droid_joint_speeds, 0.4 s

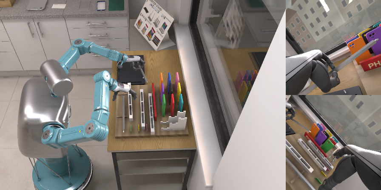R joints 140 25 -80 99 86 -98 73, 539 -73 274, 0 0 -100, 100 0 0, 96, tips 15 -12 123, 21 106 124, 4 106 125. L joints 116 62 -93 103 46 -49 72, 705 301 136, 44 -16 -88, -90 -17 -41, 2, tips 18 -33 107, 19 -57 109, 6 -45 63. Torso joints 128. Base. Camera 460 -1119 1466, 12 66 -75, 98 -18 0

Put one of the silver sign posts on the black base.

[0.00, 0.00, 0.00, 0.00, 0.00, 0.00, 0.00, 0.00, 0.000, 0.000, 0.000, 0.000, 0.000, 0.000, 0.000, 0.000, 0.000, -0.36, 0.10, 0.21, 0.08, -0.97, -0.04, 1.02, 1.00, 0.000, 0.000, 0.000, 0.000, 0.000, 0.000, 0.000, 0.000, 0.000, 0.000, 0.000, 0.000, 0.000]
